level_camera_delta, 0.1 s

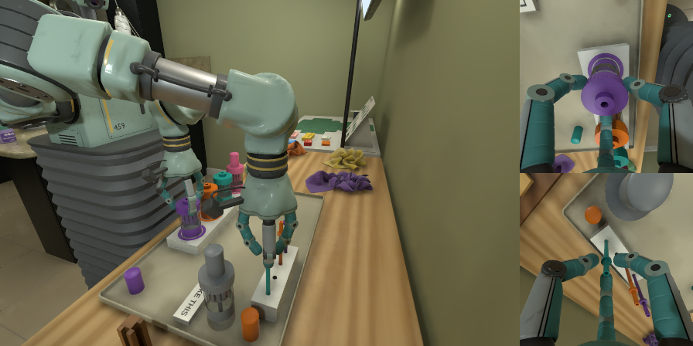R 8 286 329, 0 100 0, -2 0 100, 23, tips 0 -20 147, 17 10 146, -17 10 147. L -192 310 535, 0 100 0, -100 0 -3, 53, tips 0 32 146, 31 -18 146, -30 -18 146. Base. Camera 431, -1 39 92, 100 2 0

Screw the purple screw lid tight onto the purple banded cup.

R500500500500500500499t500502500i499499500m502499500 L500501500500500500485t500484495i471513487m527513489 B500500500
